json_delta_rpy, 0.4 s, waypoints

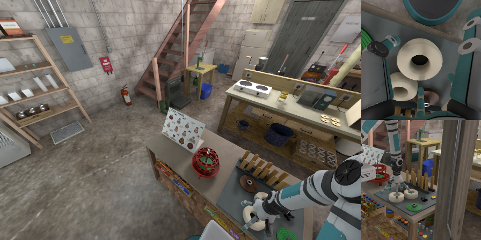R 420 14 72, -1 0 -100, 59 81 0, 140, tips 0 -77 147, 113 -37 129, 46 64 147, -46 63 147, -113 -37 129. Base. Camera 6 242 954, 57 49 -66, 65 -76 0

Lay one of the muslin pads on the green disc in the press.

{"arm": {"position": {"x": 0.2, "y": -0.4, "z": -19.9}, "rotation": {"roll": -0.1, "pitch": -0.5, "yaw": 0.0}, "grip": 0.71, "thumb": {"thumb_x": 0.0, "thumb_y": 10.5, "thumb_z": 0.0}, "index": {"index_x": -0.8, "index_y": 0.1, "index_z": 0.8}, "middle": {"middle_x": -9.3, "middle_y": -12.7, "middle_z": -0.1}, "ring": {"ring_x": 9.7, "ring_y": -13.6, "ring_z": -0.1}, "little": {"little_x": 0.8, "little_y": 0.1, "little_z": 0.8}}, "base": {"forward": 0.0, "left": -0.1, "turn_left": 0.0}}
